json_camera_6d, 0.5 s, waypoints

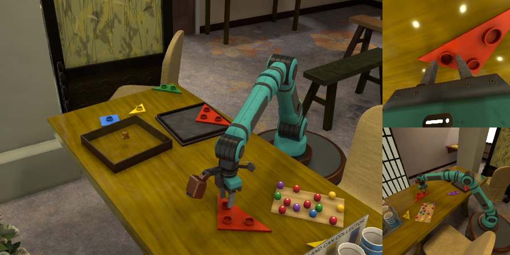R 128 262 1502, 0 86 51, 44 46 -77, 46. Base. Camera 1041, 0 -86 -51
{"arm": {"position": [0.128, 0.262, 1.502], "rotation": [0.897, -0.228, 0.379, 0.442, 0.460, -0.770], "gripper": 0.046}, "base": [0.000, 0.000, 0.000]}

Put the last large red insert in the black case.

{"arm": {"position": [0.128, 0.278, 1.511], "rotation": [0.898, -0.227, 0.377, 0.440, 0.461, -0.771], "gripper": 0.046}, "base": [0.000, 0.000, 0.000]}
